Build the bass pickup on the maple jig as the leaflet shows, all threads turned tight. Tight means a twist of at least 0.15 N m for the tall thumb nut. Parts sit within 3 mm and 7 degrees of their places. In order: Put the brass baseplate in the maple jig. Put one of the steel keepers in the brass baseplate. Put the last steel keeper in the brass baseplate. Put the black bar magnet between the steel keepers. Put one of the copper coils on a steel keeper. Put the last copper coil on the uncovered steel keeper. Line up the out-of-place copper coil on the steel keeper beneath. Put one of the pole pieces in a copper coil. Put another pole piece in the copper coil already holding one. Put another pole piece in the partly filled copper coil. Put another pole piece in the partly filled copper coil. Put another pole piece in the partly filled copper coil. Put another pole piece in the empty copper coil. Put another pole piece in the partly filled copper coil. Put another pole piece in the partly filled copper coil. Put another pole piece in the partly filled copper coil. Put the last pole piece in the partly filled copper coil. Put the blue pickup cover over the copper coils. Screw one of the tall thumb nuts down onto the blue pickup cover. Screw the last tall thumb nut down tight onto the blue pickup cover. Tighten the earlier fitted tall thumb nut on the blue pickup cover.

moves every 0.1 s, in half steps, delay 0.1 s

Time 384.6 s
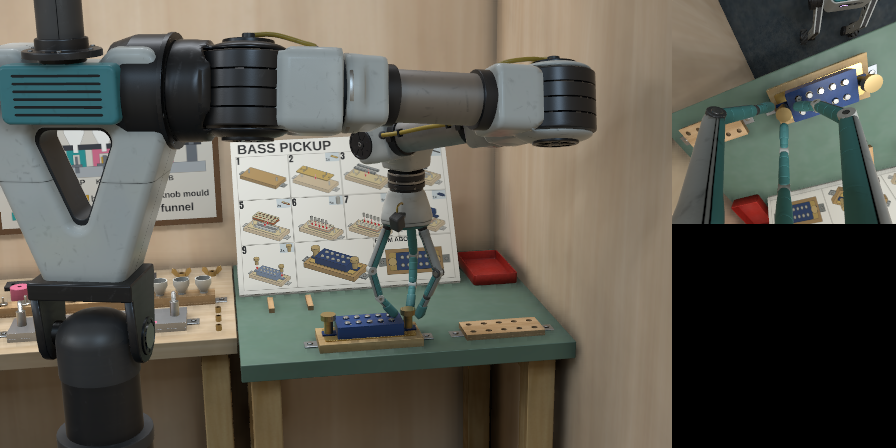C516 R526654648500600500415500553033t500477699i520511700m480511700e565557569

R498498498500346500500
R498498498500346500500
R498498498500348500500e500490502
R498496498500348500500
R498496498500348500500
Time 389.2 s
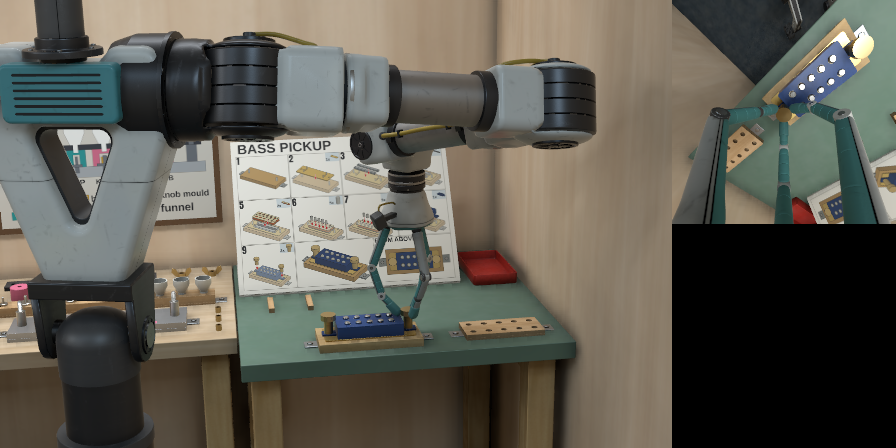C516 R526655648500600500465500594019t500484698i514508699m486508699e565558569

R496496499500548500500
R496496499502550500500t500512496i483493493m516490493
R496496499502550500500t500514495i481491492m519489492
R496496499500550500500t500515494i478490491m521488491
R496494499500550500500t500515495
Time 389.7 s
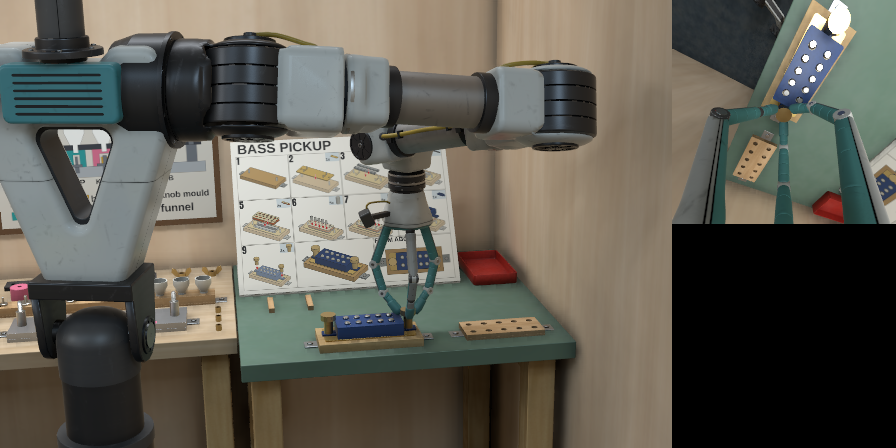C516 R526655648500600500498500600019t500484698i514507699m486508699e565559569

R496494499500550500500
R496494499500550498500
R496494499500550498500
R496496499500550500500e502494498
R496496499502552500500
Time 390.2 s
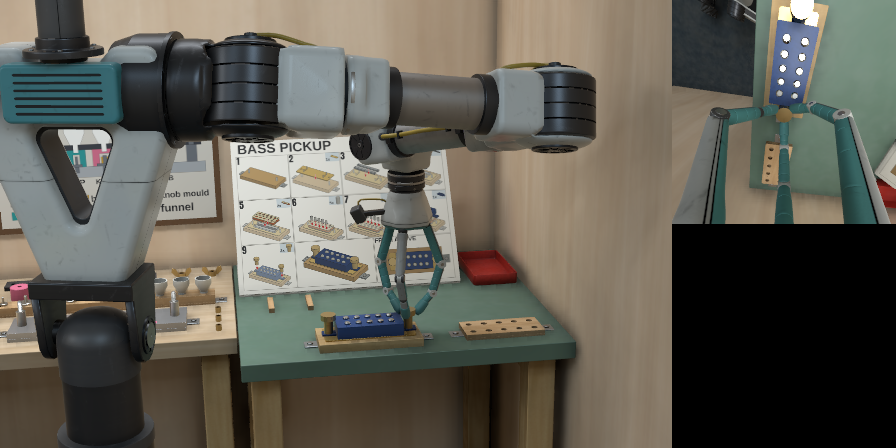C516 R526655648500600499532501595019t500484698i514507699m486508699e565559569

R496494499502552500500
R496494499500550500500i478491491m520486491
R496494499500550500500
R496494501500550500500
R496494499500550500500
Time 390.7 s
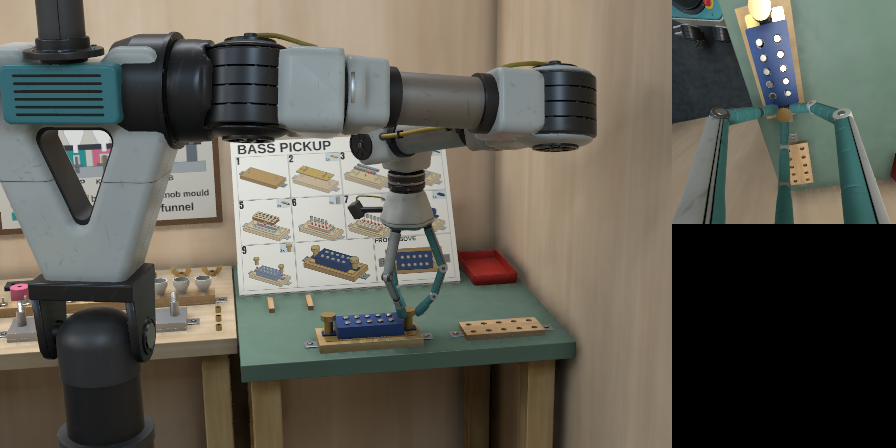C516 R526655648500600499565500576019t500484698i514507699m487509699e565559569

R496494501500550500500
R496494501502552500500i476493491m519484491
R496494501502552500500
R496494501502550500500
R496494501500540500500i476494491m518483491
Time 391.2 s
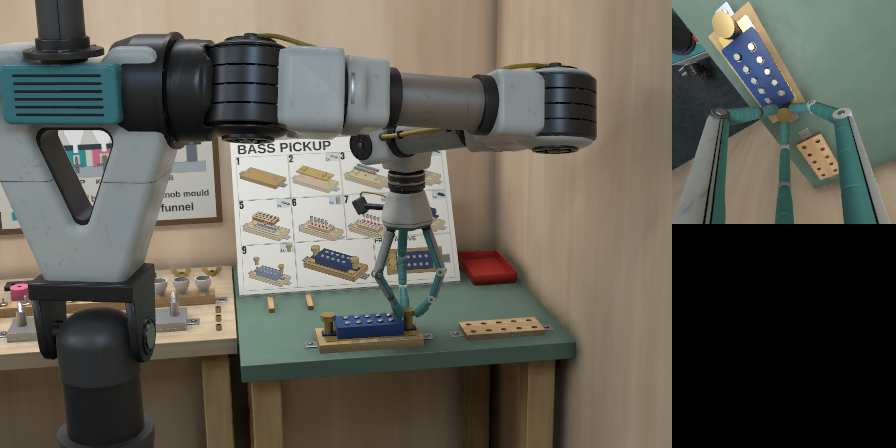C516 R526655648500600500587500549019t500485698i515506699m488509699e565559569

R496494501500530500500
R496494501500522500500i475495491m517481491
R496494501502520500500
R498496498500498500500
hold
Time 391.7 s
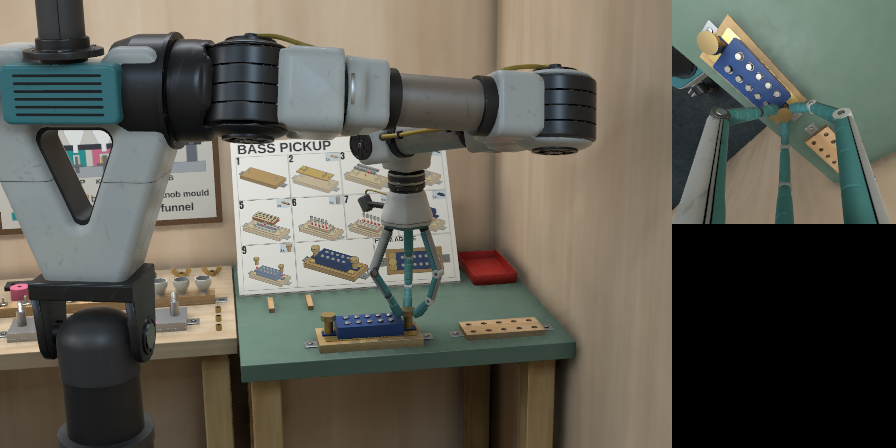C516 R526655648500600500592500538019t500485698i515506699m487509699e565560569

Ri474496491m517480491
hold
hold
Rt500510497i482495494m514486494
Rt500504499i493499498m504495498
Rt500499500i501500500m499500500
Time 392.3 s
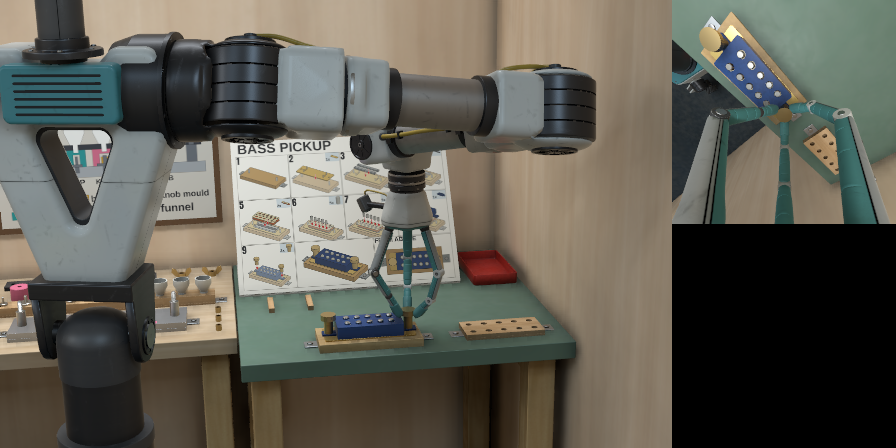C516 R526655648500600499591500542020t500484698i515507699m487509699e565560569

Rt500499500i501501500m499500500
Rt500498500i501501500m498500500
Rt500498500i501502500m498500500
Rt500497500i502502500m497501500
Rt500498500
Rt500498500i503502500m497502500
Rt500498501i502502500m497501500
Rt500497501i502502500
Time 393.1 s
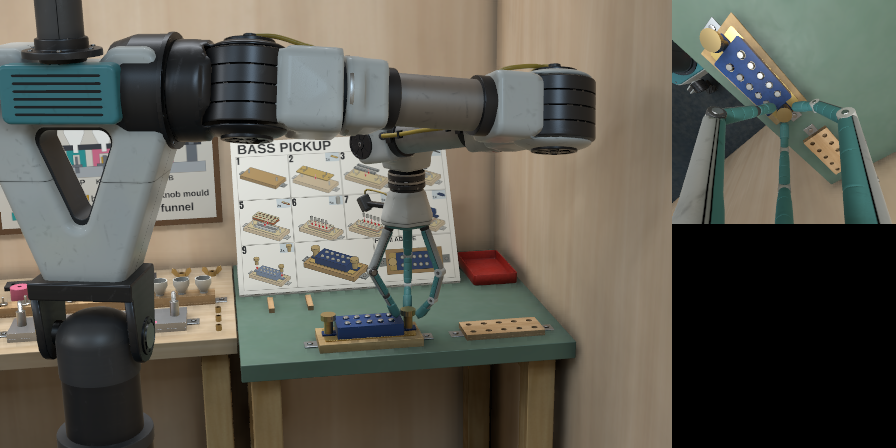C516 R526655648500600499591500542034t500477699i521511699m480512699e565560569

hold
hold
R498478498
R495460497500496500500
R481448495500476500500
R464452493500452500500
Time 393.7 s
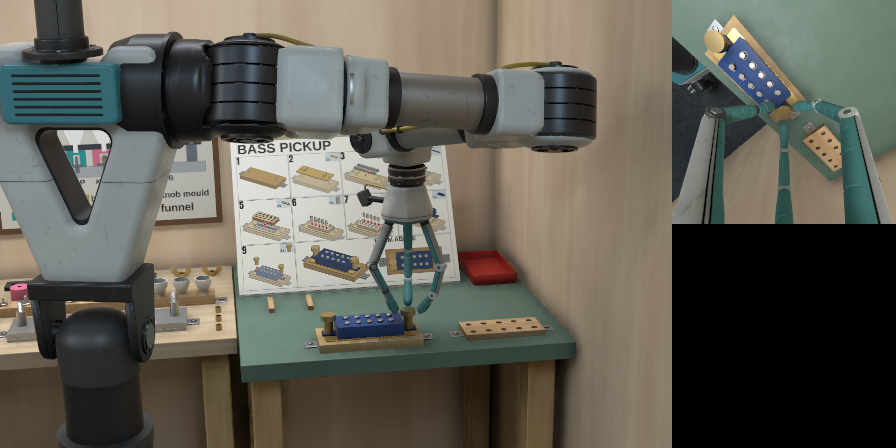C516 R525650648500600499589500545034t500477699i521512699m480512699e565558568

R446464494500428500500
R435476492500412500500
R429488491500402500500
R427494489500396500500e493500528
R425496490500394500500
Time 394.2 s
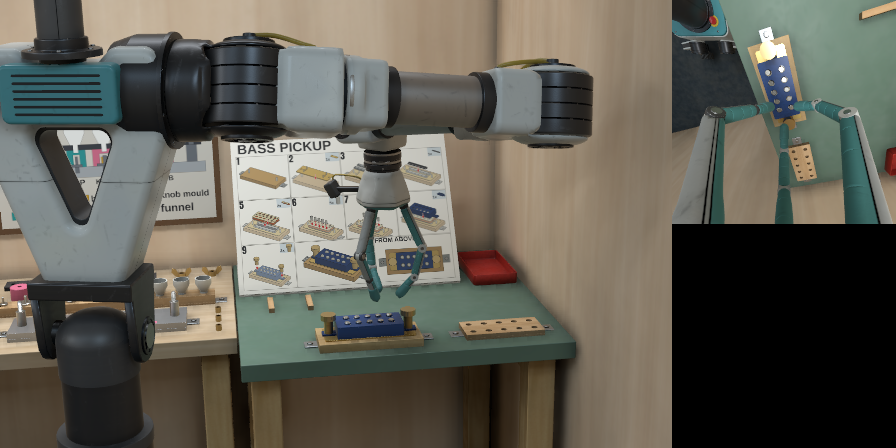C516 R514646647500600500550500587034t500477699i521512699m480512699e564559572

R425496490500394500500
R427498489500396500500
R429500489500400500500
R433504488500404500500
R437510491500412500500
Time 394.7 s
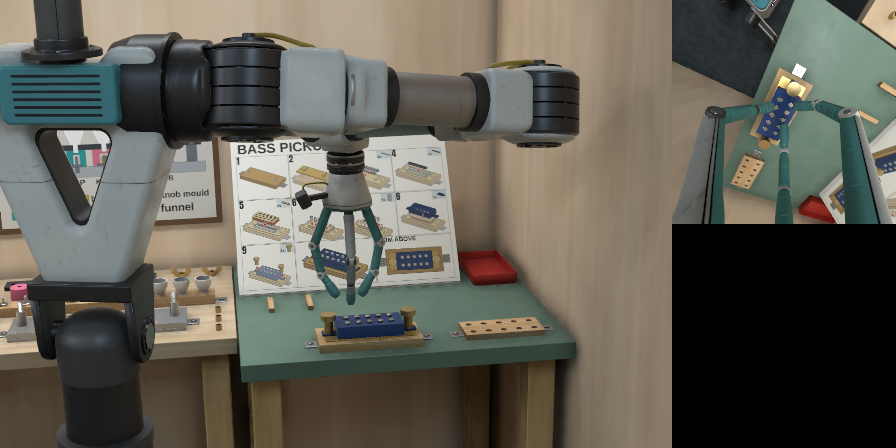C516 R499646645500600500481500598034t500477699i521512699m480512699e562560580

R452524493500432500500
R466538494500454500500e491510518
R481544495e495512507
R491538498
R495526497
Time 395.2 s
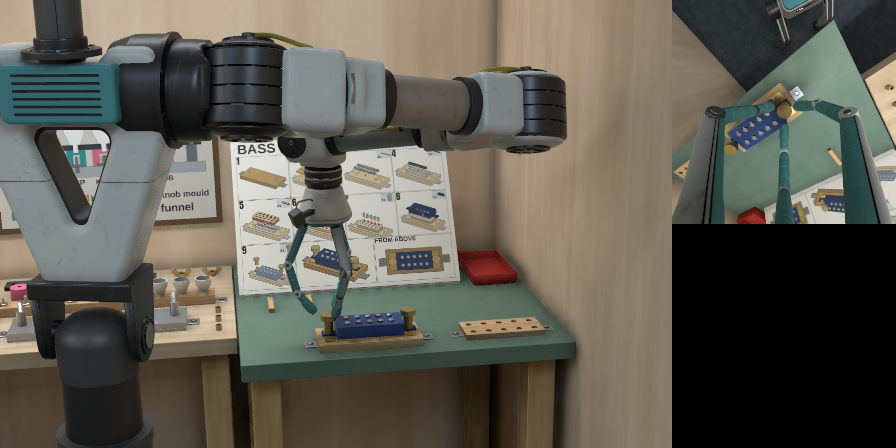C516 R493653644501600500450500587034t500477699i521512699m480512699e560563584

hold
hold
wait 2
Rt500505500i495498500m504497500
Rt500510500i491495500m509494500
Rt500511500i490495500m510494500
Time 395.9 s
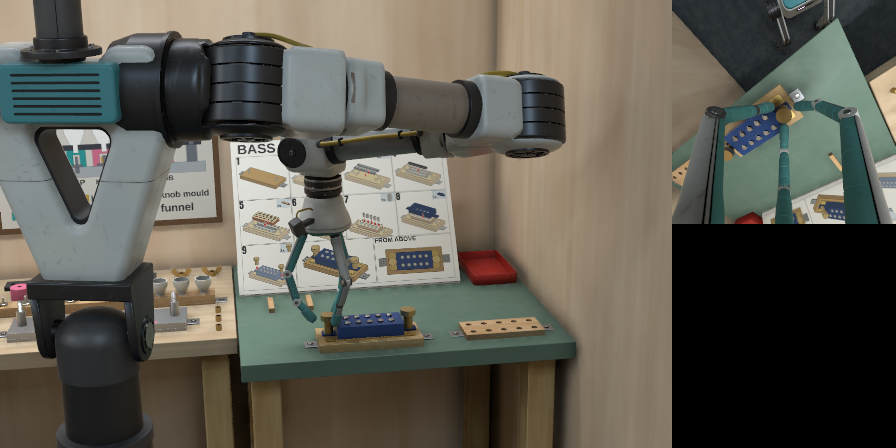C516 R493655644500600500450500587029t500480699i518510699m482511699e559564584

Rt500506500i495497500m501499500
R498498498t500503498i495497498m506496497
Rt500507496i489494495m513493494
Rt500510495i486492493m517490493
Ri487492494m515491494
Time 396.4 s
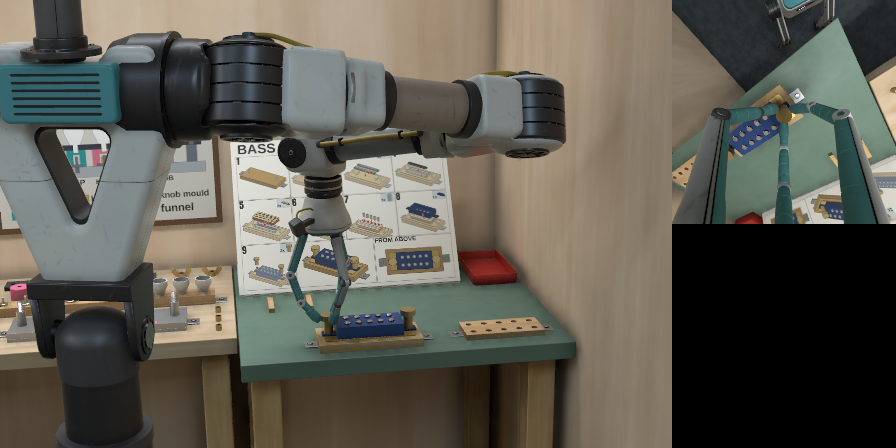C516 R493655644500600500450500587020t500484698i514508699m485508699e559564584

R498496498500508500500t500510497
R498496498500522500500
R498496498500536500500
R498496498500546500500i487493495
R498496498500550500500
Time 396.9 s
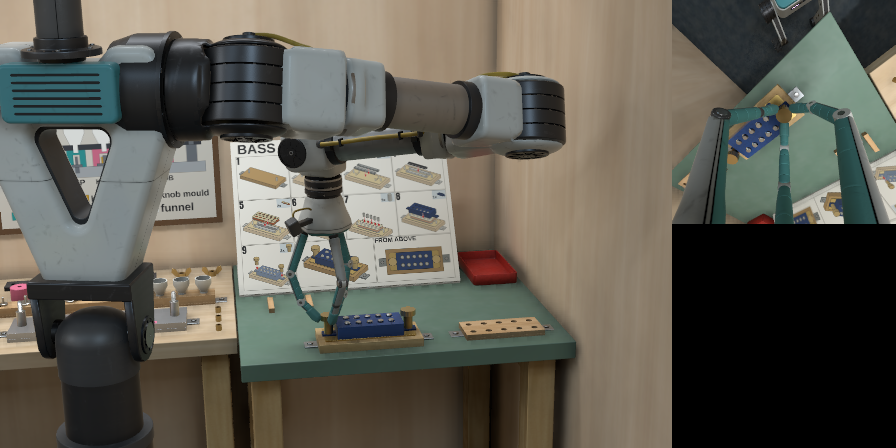C516 R493655644500600500464500593019t500485698i515506699m486510699e559564584

R498496498500550500500i485495495m513490495
R498496498500550500500
R498496498500550500500m512489495
R498496498500550500500t500511497i482495494m514487494
R498496498500550500500t500513496i480494493m516485493
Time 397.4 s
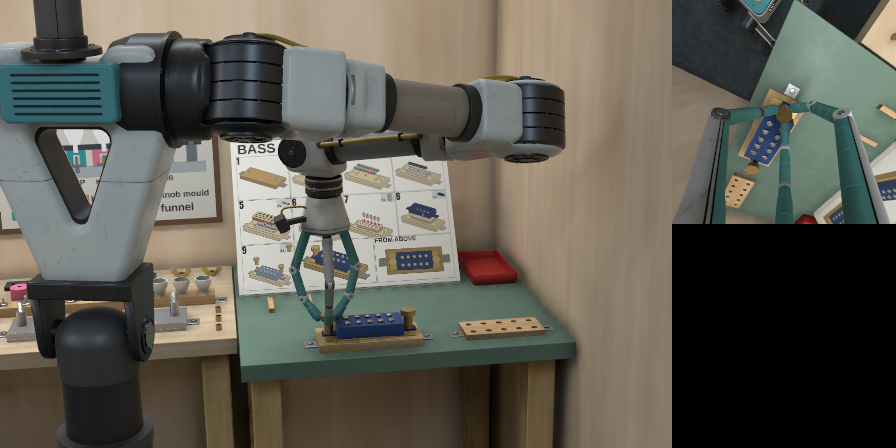C516 R493655644500600500499500600019t500485698i515506699m487510699e559566584

R498496498502550500500t500515495i477492491m518484492
R498496498502550500500i477493491e503494495
R498496498500550500500m517484492
R498496498500550500500
R498496498500552500500
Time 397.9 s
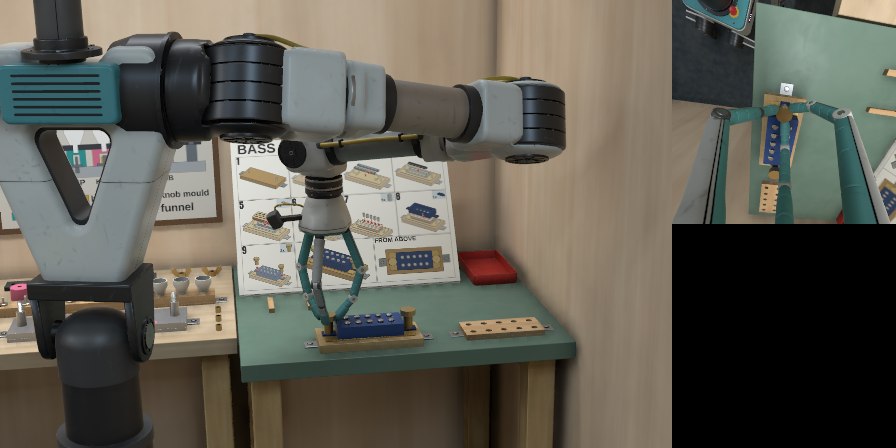C516 R493655644500600500532500595019t500485698i515506699m487509699e559566584

R498496498500552500500
R498496498500546500500i476494491m516482492
R498496498500534500500
R498496498500526500500
R498496498500520500500i476495491m515481492
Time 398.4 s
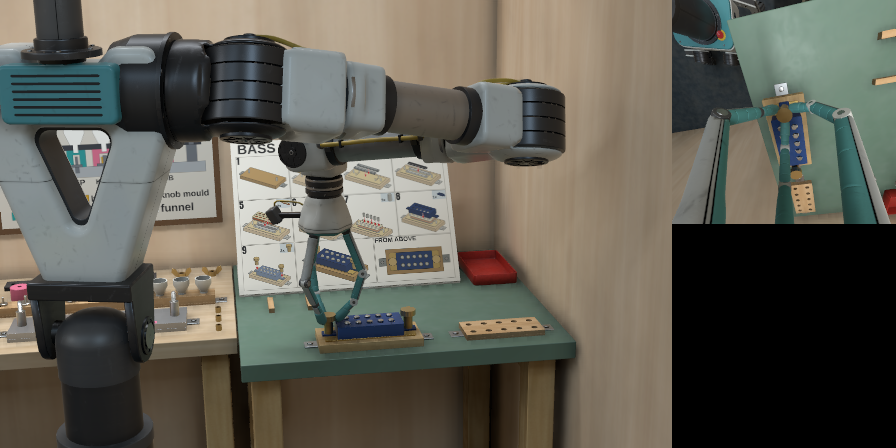C516 R493655644500600500559500581019t500485698i515506699m487510699e559567583

R498496498500518500500
R497496496500518498500i475496491
R497496496500518498500
R497496496500518500500
R498496498500518500500i475497491m514480492
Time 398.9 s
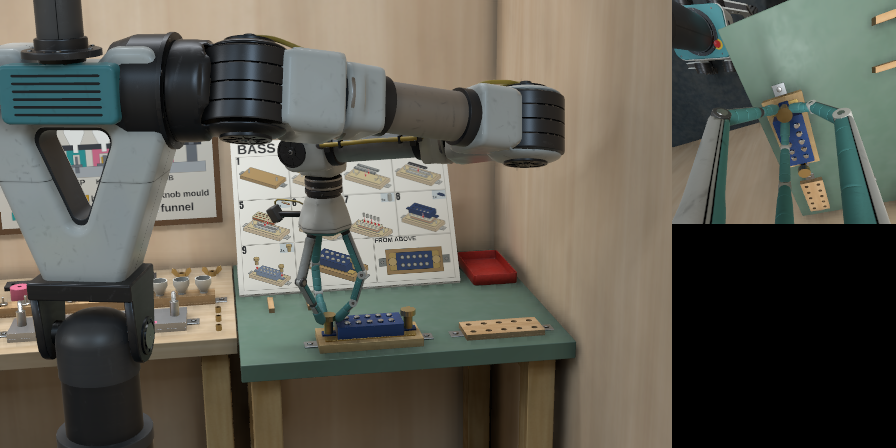C516 R493655644500600500567500574019t500485698i515506699m487510699e559567584

R498496498502518500500
R498496498502518500500
R497496496500518500500i474498491m514479492
R498496498500518500500
R498496498500518500500
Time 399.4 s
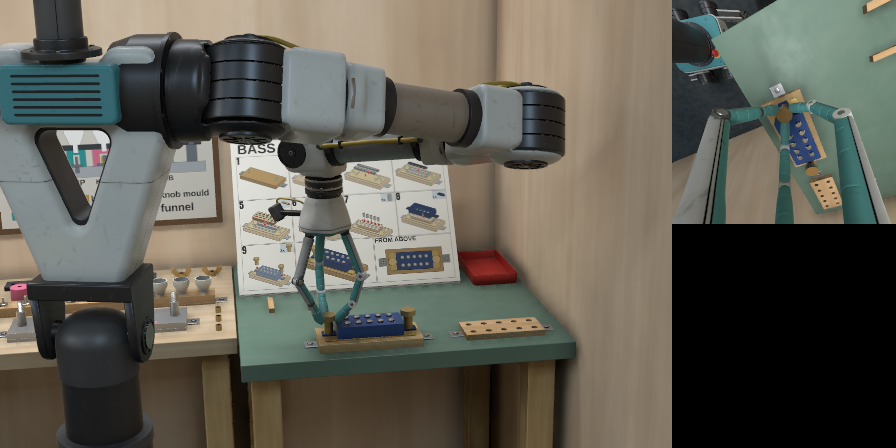C516 R493655644500600500575500566019t500485698i515506699m487509699e559567583

R498496498500518500500m513478492
R498496498500518500500
R498498498500498500500
Rt501515495i473499491m513477492
hold
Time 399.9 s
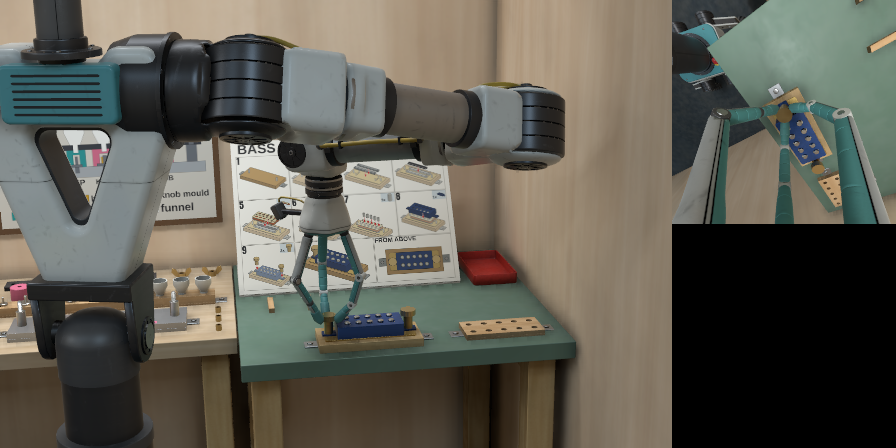C516 R493655644500600500578500563019t500485698i514507699m486509699e559568583

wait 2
Rt501512496i481495493m514486493
Rt500504499i492500498m504493498
Rt500499500i500501500m499500500
Rt500499500i500501500
Rt500498500i501501500m498500500
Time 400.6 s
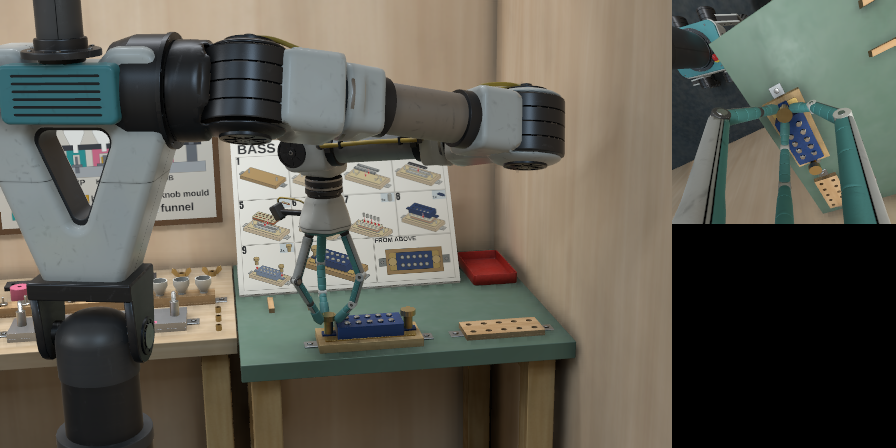C516 R493655644500600500577500563022t500483699i516507699m486510699e559568583

Rt500498500i501502500m498500500
Rt500495500i504503500m495502500
Ri504503500
Rt500496500i503503500
hold
Rt500499501m499500500
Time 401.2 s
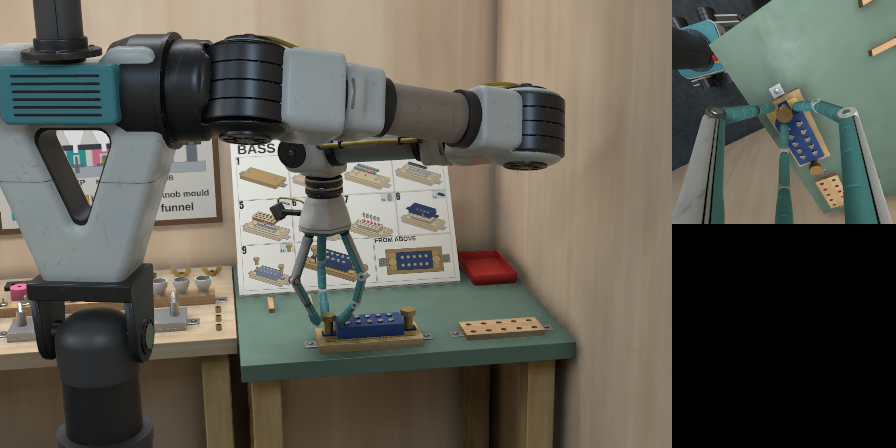C516 R493655644500600500578500563035t500476700i521512699m479512699e559568583

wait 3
R498480498t500497500i502501500m498501500
R499458496t500492500i507504500m493504500
R505432493t500487500i511507500m489506500
R512414486t500484500i514508500m486508500
R519400480t500486500i512507500m488507500
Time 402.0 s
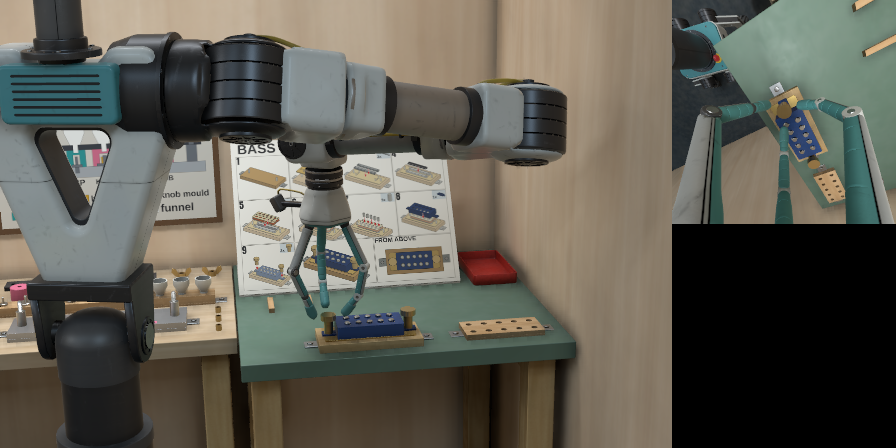C516 R494647644500600500578500563061t500463700i532518699m468518699e561564582

R521394480t500492500
R519402482
R515416483
R510438486
R506456491
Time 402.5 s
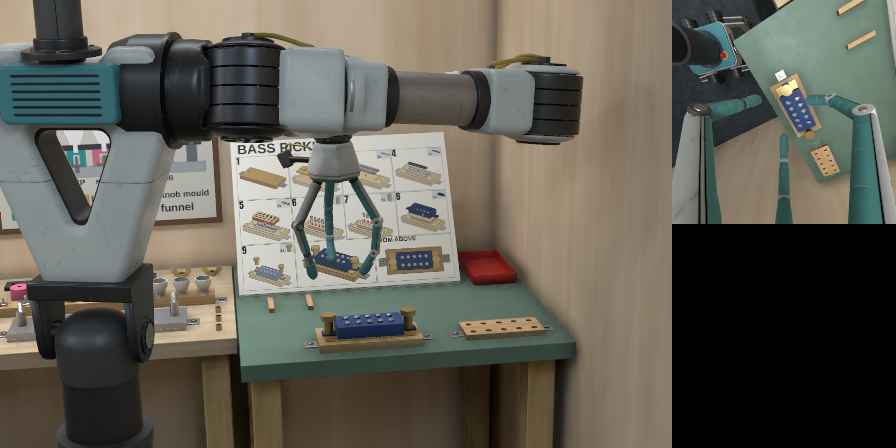C516 R498630641500600501578500563077t500455700i539523699m461523699e563557576

R503474493
hold
hold
hold
hold
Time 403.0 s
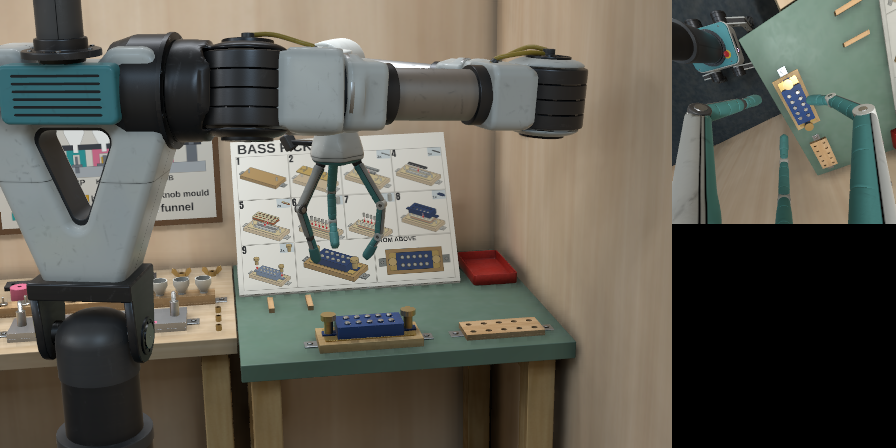C516 R498626640500600500578500563077t500455700i539523699m461523699e564556576

hold
hold
hold
hold
hold
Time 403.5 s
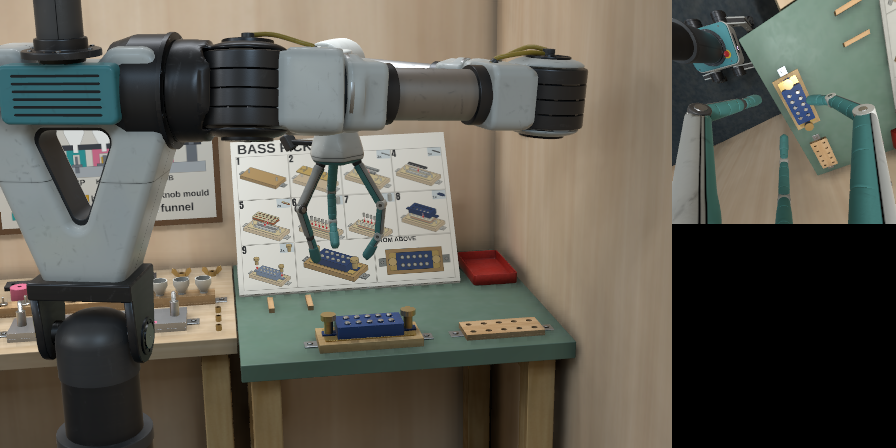C516 R499626640500600500578500563077t500455700i539523699m461523699e564556576

hold
hold
hold
hold
hold
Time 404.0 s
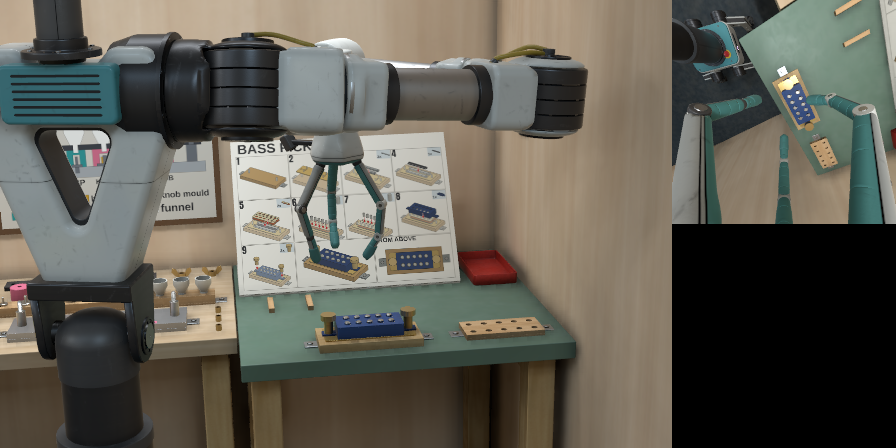C516 R499626640500600500578500563077t500455700i539523699m461523699e564556576

done
